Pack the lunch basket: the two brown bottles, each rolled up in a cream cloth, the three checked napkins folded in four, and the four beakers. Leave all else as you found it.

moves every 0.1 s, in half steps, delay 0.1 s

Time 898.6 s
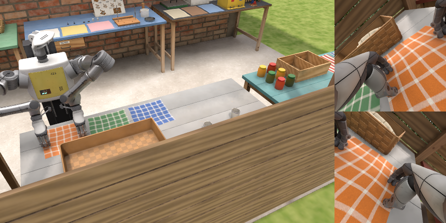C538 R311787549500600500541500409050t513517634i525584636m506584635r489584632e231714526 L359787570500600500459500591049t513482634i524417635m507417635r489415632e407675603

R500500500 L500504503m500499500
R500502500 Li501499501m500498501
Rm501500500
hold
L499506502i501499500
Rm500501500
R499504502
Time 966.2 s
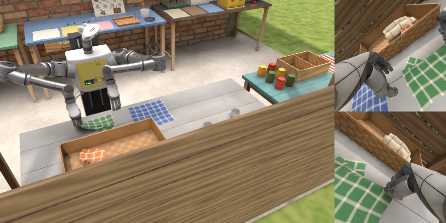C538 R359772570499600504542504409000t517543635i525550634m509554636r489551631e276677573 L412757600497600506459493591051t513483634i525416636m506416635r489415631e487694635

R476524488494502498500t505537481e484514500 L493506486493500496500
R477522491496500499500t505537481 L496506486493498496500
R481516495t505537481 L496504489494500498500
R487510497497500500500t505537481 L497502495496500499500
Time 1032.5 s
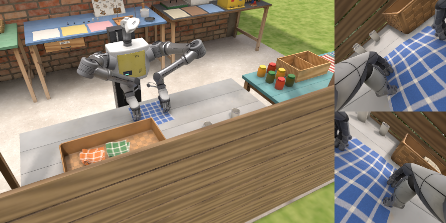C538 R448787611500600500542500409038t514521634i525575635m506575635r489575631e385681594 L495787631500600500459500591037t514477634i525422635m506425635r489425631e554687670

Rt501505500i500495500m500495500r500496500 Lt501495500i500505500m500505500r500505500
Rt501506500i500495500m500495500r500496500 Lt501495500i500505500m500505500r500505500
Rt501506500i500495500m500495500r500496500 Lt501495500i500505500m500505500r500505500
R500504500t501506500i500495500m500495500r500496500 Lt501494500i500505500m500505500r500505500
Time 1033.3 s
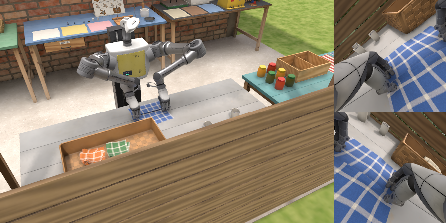C538 R448787611500600500542500409017t515529635i525563636m506563635r489565631e385681594 L495787631500600501459500591020t515471635i525434636m506437635r489437631e554687670

Rt501508499i500494500m500495500r500495500 Lt502490499i500506500m500505500r500505500
R501504498t502509499i500494500m500495500r500495500 L501504498t502490499i500506500m500505500r500505500
Rt501508499i500494499m500495500r500495500 Li500506500m500505500r500505500
Rt501507500i500494499m500495500r500495500 Lt501494500i500506500m500505500r500505500
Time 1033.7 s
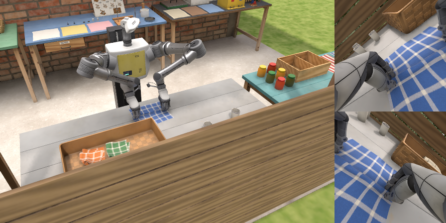C538 R449787611500600500542500409003t516537635i525555636m506556636r489559631e385681594 L496787631500600500459500591003t517461635i525441636m506444636r489444631e554687670

Rt501506500m500495500r500495500 L499504504t501495500i500506499m500505500r500505500
Rt501507500m500496500r500495500 Lt501494500i500506499
R499504502t501509497i499496498m500497498r500495500 L499506504t501491497i499506498m500503498
Rt503523491i496488495m499493496 Lt503477491i496513495m499508496
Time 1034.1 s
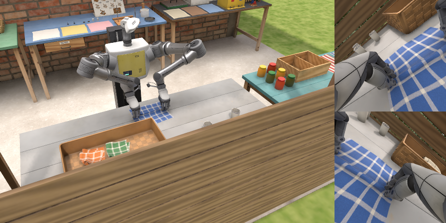C538 R449786611500600500542500409000t517539636i526554636m507554636r489553631e385681594 L495786631500600500459500591000t517461636i526445636m507446636r489449632e554687670

Rt505535484i494481491m499488494 Lt505465484i494520491m499512494
Rt505538482i494479490m499487494 L499504502t505461481i494521490m499513493
Rt505538482 Lt505462481
R500506500t505538481 Lt505462481
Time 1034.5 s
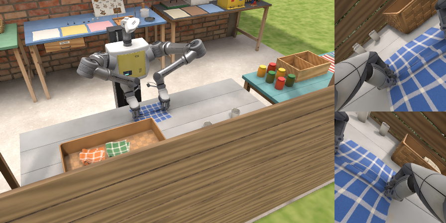C538 R449786611500600500542500409000t517541635i525552635m507553636r489551631e385681594 L495786631500600500459500591000t517460635i526447635m507446636r489449631e554687670

Rt505538481 Lt505462481
R497504500t505538481 L500506503t505462481
Rt505538481 Lt505462481
Rt505538481 Lt505462481
Rt505538481 Lt505462481
Rt505538481 Lt505462481
R499506502t505538481 Lt505462481
Rt505538481 L500504503t505462481
Rt505538482 Lt505462481
R499504502t505538481 Lt505462481
Rt505538481 L499506502t505462481
Rt505538481 Lt505462481
Rt505538481 Lt505462481
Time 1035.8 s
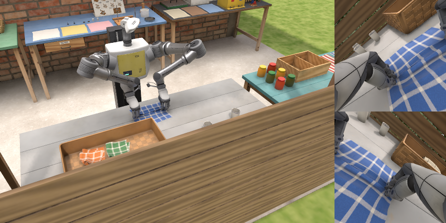C538 R449786611500600500542500409000t517541635i525552635m507552636r489551631e385681594 L495786631500600500459500591000t517459635i526447635m507446636r489449631e554687670

Rt505538481 L502504501t505462481
Rt505538481 Lt505462481
Rt505538481 L500506503t505462481
Rt505538481 Lt505462481
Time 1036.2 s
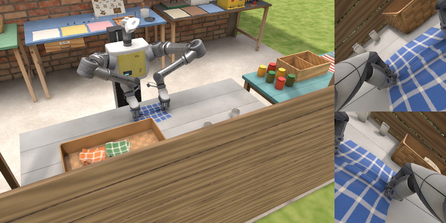C538 R449787611500600500542499409000t517541635i525552635m507552636r489551631e385681594 L495786631500600500459500591000t517459635i526447635m507446636r489449631e554687670

R499506502t505538481 Lt505462481
Rt505538481 Lt505462481
Rt505538481 Lt505462481
Rt505538481 Lt505462481
Rt505538481 Lt505462481
Rt505538481 Lt505462481
Rt505538481 Lt505462481
R499502502t505538481 L500502503t505462481
R497494500t505538481 L500494503t505462481
R497484500t505538481m499488493 L500484503t505462481
R499472502t505538481 L497474503t505463481
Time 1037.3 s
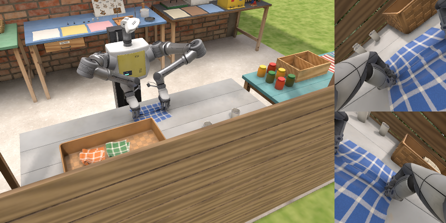C538 R448785611500600500542500409000t517542635i525552635m506551636r489551631e384680595 L496785631500600500459500591000t517459635i526447635m507446636r489449631e555686671

R497466503t505537482 L497466503t505463481
R497466503502500501500t505536482 L497464503t505463481
R499470502t504535482 L497468503t505463482
R500476500t504535482 L499478504t505463482
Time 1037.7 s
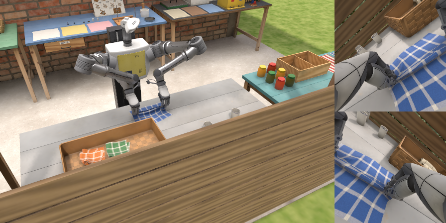C538 R448779611500600500542500409000t517544634i526553635m504549634r489550631e381675597 L495779632500600500459500591000t517458635i526447635m507446636r489449631e555681674

R499486502t504535482 L500486503t505463482
R500494503t504535482 Lt505463482m498513493
Rt504535482 Lt505463482
Rt504535482 Lt505463481i493520490
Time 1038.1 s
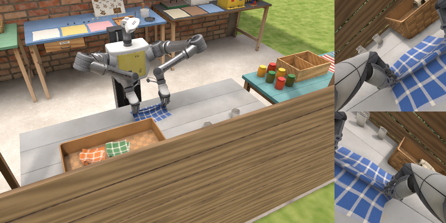C538 R448777611500600501542501409000t517544634i526553635m504549634r489550631e380673597 L495777632500600500459500591000t517458635i526447635m509446636r489449631e555680675

Rt504535482 Lt505463481
Rt504535482 Lt505463481
Rt504535482 Lt505463482
R499500502t504535482 Lt505463482
Rt504535482 Lt505463482
Rt504535482 Lt505463482
R499500502t504535482 Lt505463481
Rt504535482 Lt505463481
R499498502t504535482 L499498502t505463481
R497490503503502500500t504535482 L497490503502500501500t505463482
R498480506504502501500t504535482 L495480506505500504500t505463482
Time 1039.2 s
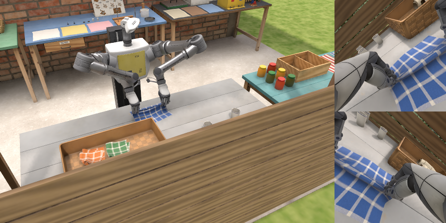C538 R448777611500600501542501409000t517544634i526553635m504549634r489550631e379673597 L495777632500600500459500591000t517458635i526447635m509446636r489449631e555680675

R497470510507500504500t504535482 L494470510509500505500t505463481
R494462513509500505500t504535482 L495462512510500506500t505463481
R493460515512500505500t504535482e473470516 L494460513510500506500t505463482
R493460515512500505500t504535482 L493460515512500505500t505463482
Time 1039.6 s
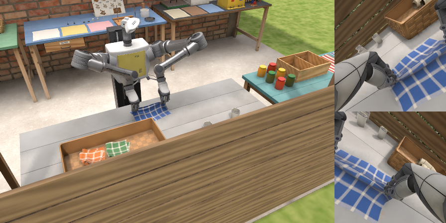C538 R447771613497600506541507409000t517544634i526553635m504549634r489550631e375668600 L494771634496600506459493591000t517458635i526447635m509446636r489449631e557675680

R494462516512500505500t504535482 L490462518512500505500t505463482
R493462518513500506500t504534482 L490464518513500506500t505463482
R492464519513500506500t504534482m502492495 L492464519513500506500t505463482e505482525
R490464521513500506500t504534482 L490464521513500506500t505463482e503482524
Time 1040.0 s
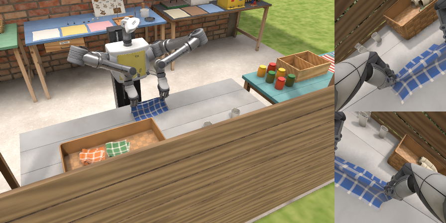C538 R446763616493599515540516410000t517544634i526553636m504549634r489550631e369664603 L492763637493599515459483590000t517458635i526447636m509446636r489449631e557671685

R489466522513500506500t504534482 L489466525513500506500t505463482e505486522
R489466525513500506500t504534483 L489468525513500506500t505463482
R489468525513500506500t504534483 L489470525513500506500t505463482
R488470527513500506500t504534482 L489470525512500505500t505463482
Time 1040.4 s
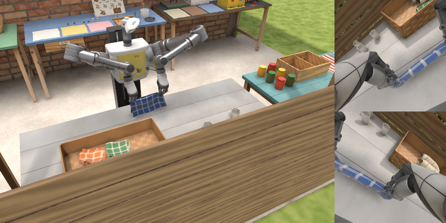C538 R444756621489597524540526412000t518545634i526554636m503549634r489550631e365662606 L490756642489596524460474588000t517458635i526446636m509445636r489449631e558668690

R487472528512500505500t504534482 L488470527512500505500t505463482
R487474528512500505500t504534482 L487472528513500506500t505463482
R491480523512500505500t504534482 L488480524510500506500t505463482
R494486516t504534482 L491486516507500504500t505463482
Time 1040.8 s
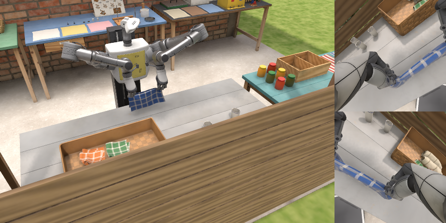C538 R441751627486594532538535414000t518545634i526554636m503549634r489550631e362661607 L488751648485594532461465585000t517457635i526446636m509445637r489449631e559667692

R495492509503500503500t504534482 L497492510t505463482
R496496505502500501500t504534482 L499496504t505463482
Rt504534482 Lt505463482
Rt504534482 Lt505463482
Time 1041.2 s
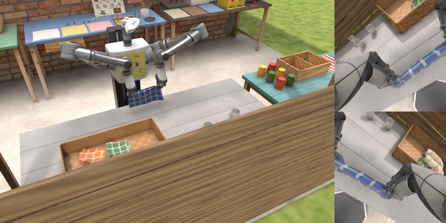C538 R440749628485593534538537415000t518545634i526554636m503549634r489550631e361661607 L487749649484593534462463584000t517457635i526446636m509445637r489449631e559667693

Rt504534482 Lt505463481
Rt504534482 Lt505463481i493522489
Rt504534482 Lt505463481
R499500502t504534482 L499500502t505463481
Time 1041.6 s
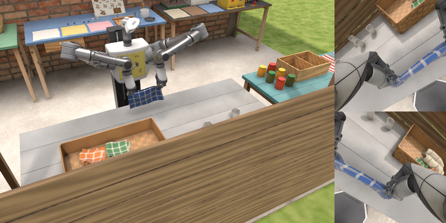C538 R440749628485593534538537415000t518545634i526554636m503549634r489550631e361661607 L487749649484593534462463584000t517457635i526446636m509445637r489449631e559667693

R501506498t504534482 L501506498t505463481
R504514493502500501500t504534482e510504495 L504512493502502501500t505463481
R504520485t504534482 L506520487t505463481
R507524482502500501500t504534482 L509526484503500500500t505463481
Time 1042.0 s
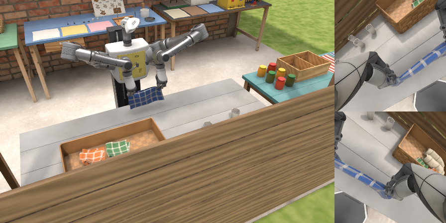C538 R441751627484592535538538416000t518545634i526554636m503549634r489550631e362662606 L488751648484592535463462584000t517457635i525446636m509445637r489449631e559669692

R508526478502500501500t504534482 L508528481t505463481
R509526477t504534482 L510526479t505463481e500514484
R509524477t504534482 L511524478t505463481e500512487
R510522479t504534482 L511522478t505463481
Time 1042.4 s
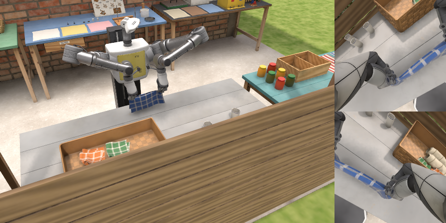C538 R443757622484592536538539416000t518545634i526554636m503549634r489550631e365665603 L490757644484592536462461584000t517457635i525446636m509445637r489449631e559671688

R511520478t504534482 L509522477t505463481
R511522475t504534482 L511520475t505463481
R511522475t504534482 L512520473t505463481
R511522475t504534482 L512522476t505463481
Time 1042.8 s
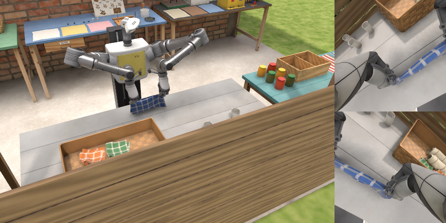C538 R445762617484592536538539416000t518545634i526554636m503549634r489550631e367669601 L492762638484592536462461584000t517457635i525446636m509445637r489449631e560675685

R509522477t504534482 L511522478t505463481
R509522477t504534482 L509522477t505463481
R511524478500500500500t504534482 L509524477500500500500t505463481
R511524478t504534482 L511524478502500501500t505463481
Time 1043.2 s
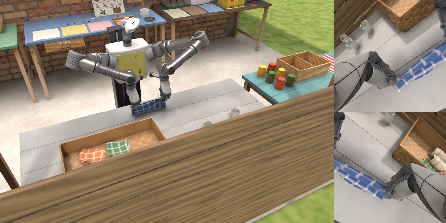C538 R447767612484592536537539416000t518545634i526554636m503549634r489550631e369673598 L494767633484592536462461584000t517457635i525446636m509445637r489449631e560679683

R510524479t504534482e515516489 L510526479t505463481
R508524478503500500500t504534482e513516490 L510526479t505463481
R508526478t504534482e515520489 L510524479500500500500t505463481
R510526479t504534482e515524489 L510526479t505463481
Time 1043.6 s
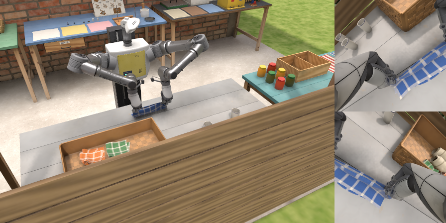C538 R450772607483591537538541417000t518545634i526554636m503549634r489550631e372676596 L497772628484591537463459583000t517457635i525446636m509445637r489449631e560683680

R510526479500500500500t504534482 L510526479502500501500t505463481
R508526481t504534482 L508526481t505463481
R508526481502502501500t504534482 L508526481t505463481
R508528481t504534482 L508526481500500500500t505463481
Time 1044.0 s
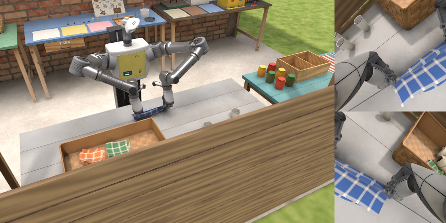C538 R452778603483591538537542417000t518545634i526554636m503549634r489550631e374680594 L499778624483591538463458583000t517457635i525446636m509445637r489449631e560687677

R510526479t504534482 L510526479t505463481
R508526481500500500500t504534482 L508526481t505463481e494516485
R506520484t504534482 L507520485t505463481
R503514490t504534482 L503512490t505463481
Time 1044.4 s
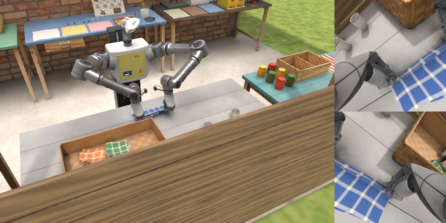C538 R454783598482590539537543417000t518545634i526554636m503549634r489550631e377685593 L501784620483590539463457583000t517457635i525446636m509445637r489449631e559690674

R501504496t504534482 L501506496t505463481
R500500500t504534482 Lt505463481
Rt504534482 Lt505463481
Rt504534482 Lt505463481
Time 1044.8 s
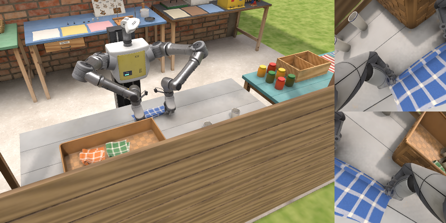C538 R454785597483591539537542417000t518545634i526554636m503549634r489550631e377686592 L501785618483591539463458583000t517457635i525446636m509445637r489449631e559691674

Rt504534482 Lt505463481
Rt504533483 Lt505464482i494522490
Rt502522490i496488494m503499498r500508501 Lt503475488i497512494m497506495r500494501
Rt499499498i499508500m503513501r500521503 L499496502t499499497i499494500m498490499r500486501
Rt497482500i500517500m502520501r500521502 Lt497516500i501481500m499485500r500477500
Rt496478501i500519499m501523501r500517500 Lt497520500i499479500m499480500r500481500
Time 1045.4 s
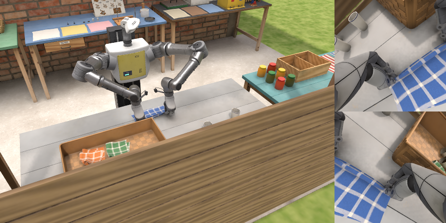C538 R454785597483591539537542417003t517542633i525562636m506561635r489568633e377686592 L501785618483591538463458583005t517459633i526439636m507437635r489435632e559691674

Ri499515499r500508498 Li499483499m499487500r500489499
Rt499493500 Lt499506500i499494499
R499498502t500499500i499504500r500502499 Lm500499500
Ri500502501
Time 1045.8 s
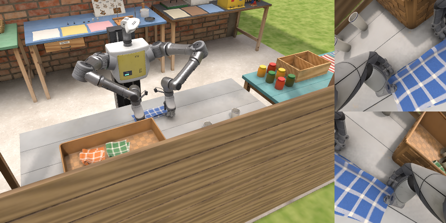C538 R454785597483591539537542417034t514525634i524575635m506576635r489576631e377685592 L501785618483591538463458583034t514475634i525424635m506424635r489424631e559691674

Li500500501
R499498502 L500498503
Ri501502501
R499498502 L500498503
L499496502
R500498503
R500496503500498500500
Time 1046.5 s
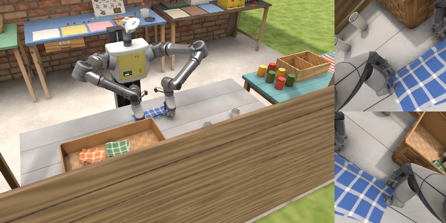C538 R454784597483591539537542417034t514526634i525575636m506576635r489576631e377685593 L501784618483591538463458583034t514475634i525424636m506424635r489424631e559691674

Ri500502500
L499496502
Ri500499499
hold
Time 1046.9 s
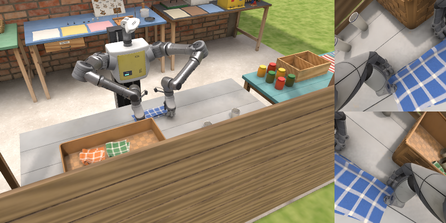C538 R454784597482591538538542418035t514526634i525577636m506576635r489576631e377685593 L501784618483591538463458583034t514475634i525424636m506424635r489424631e559690674

R499498502i500499500 L500498503
hold
hold
R499474502493500496500t500498500i500502500m500502500r500502500 L499486502497500500500t500501500i500499500m500498500r500498500
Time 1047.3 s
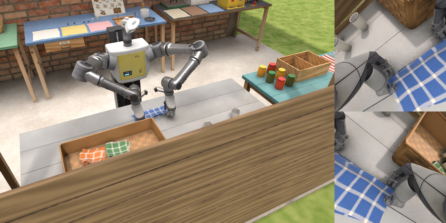C538 R454784597482591538537542418034t514526634i525576635m506576635r489576631e377685593 L501784618483591538463458583034t514475634i525424636m506424635r489424631e559690674

R499450504487502494500t499494500i500506500m500506500r500506500 L499472502494498498500t499504500i500495500m500495500r500495500
R498428509479504490500t499493500i500507500m500507500r500507500 L499456504488498495500t499507500i500492500m500492500r500492500
R497424513478510489500e488440527 L499448504485500493500m500494500
R500438516481520492500 L500446506485500493500
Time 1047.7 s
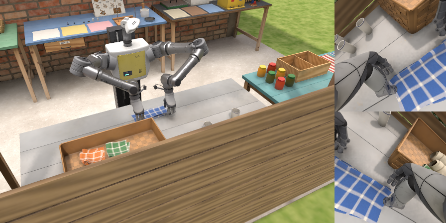C538 R454772598489596527537529412047t513519634i525583635m506583635r489583631e373675597 L501776618485594532461465585047t513480634i525417636m506417635r489417631e559685678

R500460518487528497500r500501500 L505446510485500493500
R500476518492532501500t500499500 L514454517485500493500t500501500
R500482518493534499500 L522460527487500494500
R502486520494534500500 L530466533490500494500
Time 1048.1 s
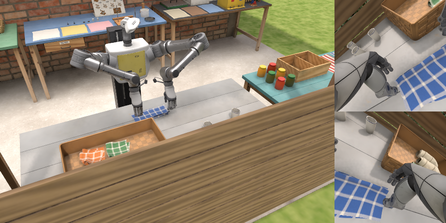C538 R455766601497598521517522404049t513518634i525583635m506583635r489584631e377668600 L504767621490597522460476588049t513482634i525416636m506416635r489416631e561678685

R502488520496534499500 L533472536491500495500
R503490518496534499500 L536476535493500496500e520486554
R501494517497534500500 L536478535493500496500
R503496518496534502500 L536478535494500498500
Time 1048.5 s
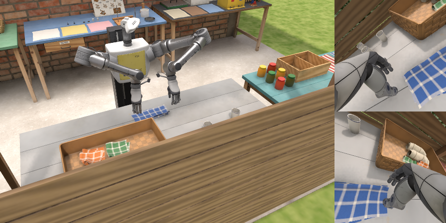C538 R455764604502598519493519402049t513518634i525583635m506583635r489584631e384665602 L512762628492599515459483590050t513482634i525416636m506416635r489416631e566675697

R506496515496534502500e546490510 L537480534495500496500
R508498515496534502500 L539480531495500496500
R508500515496534502500 L539480531495500496500
R510500516496534502500 L541478526494500498500
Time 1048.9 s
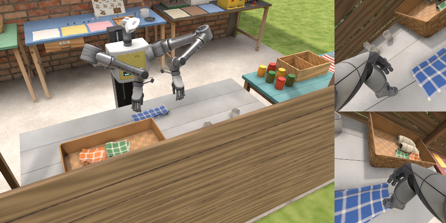C538 R457764607505599515469516406049t513518634i525583635m506583635r489584631e393663604 L520758634494599511459487590050t513482634i525416636m506416635r489416631e570675710

R511498517496534502500 L540476524494500498500
R514500517496534502500 L542476522494500498500
R516502516496534502500 L540476524495500496500
R517502517497534503500 L540476524495500496500
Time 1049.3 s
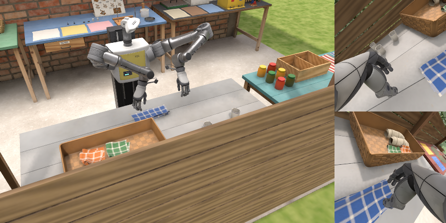C538 R461764610507599510446512416049t513518634i525583635m506583635r489584631e403664606 L529754639496600507459492591050t513482634i525416636m506416635r489416631e573676724

R517502517497534503500 L542476522495500496500
R519504518497534503500 L542476522494500498500
R520506517497534503500e548510512 L542476522494500498500
R521506518497534503500 L542478522
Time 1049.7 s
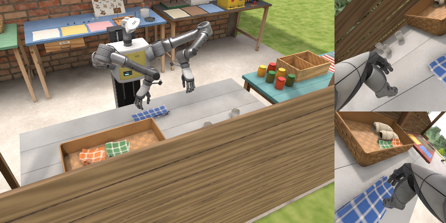C538 R465765613507600506427509432049t513518634i525583635m506583635r489584631e412666608 L538749643498600503459496591050t513482634i525416636m506416635r489416631e574679737

R523506517497534503500 L544478522497500497500
R524510515497534503500 L544480522497500497500
R524510515497532503500 L542482522497500497500
R518508513499526502500 L533484517
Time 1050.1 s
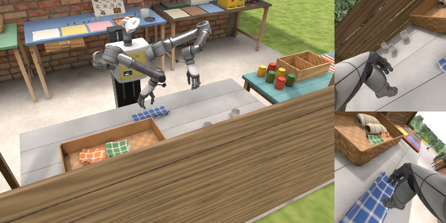C538 R470767616505600503413506451049t513518634i525583635m506583635r489584631e422669610 L548745647499600501459499591050t513482634i525416636m506416635r489416631e574682749

R514506509499518502500 L521488512498500499500
L509492505
hold
hold
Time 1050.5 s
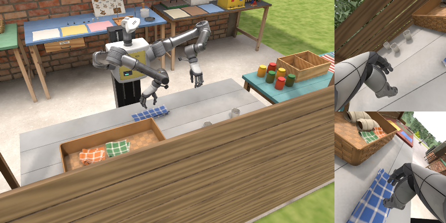C538 R472768617504600502409505459049t513518634i525583635m506583635r489584631e425671611 L551744649500600500459500591050t513482634i525416636m506416635r489416631e573683752

hold
L497498503
hold
R500506503
R500516506499502502500
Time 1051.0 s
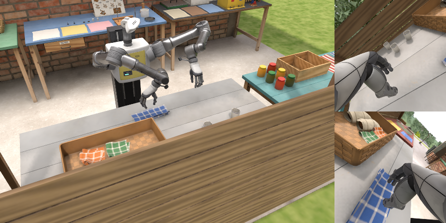C538 R472768617505600502409505458049t513518634i525583635m506583635r489584631e425672610 L551744649500600500459500591050t513482634i525416636m506416635r489416631e573683752

R504532508498502506500
R505544510496500507500
R504552508496500505500
R499554504
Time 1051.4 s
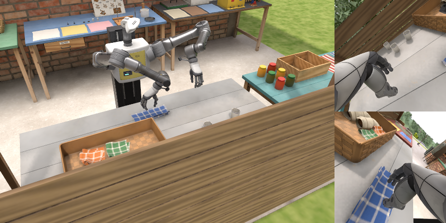C538 R473775619501600500409501459049t513518634i525583635m506583635r489584631e431678611 L552744649500600500459500591050t513482634i525416636m506416635r489416631e573683752

R497548500
R497536500
R499522502e512514502
hold
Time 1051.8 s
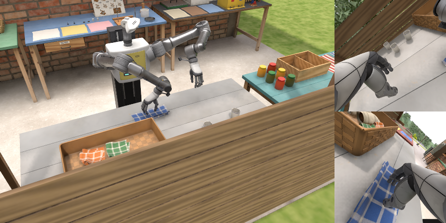C538 R473785619500600500409500459049t513518634i525583635m506583635r489584631e434683611 L551744649500600500459500591050t513482634i525416636m506416635r489416631e573683752

hold
hold
hold
hold
hold
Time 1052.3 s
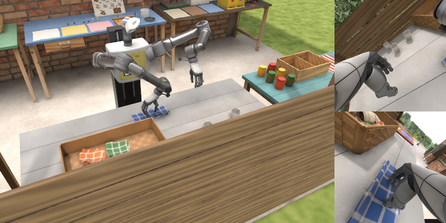C538 R473785619501600500409500459049t513518634i525583635m506583635r489584631e434683611 L551744649500600500459500591050t513482634i525416636m506416635r489416631e573683752

R497498500
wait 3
R497500500
R497502500
hold
hold
R497500503
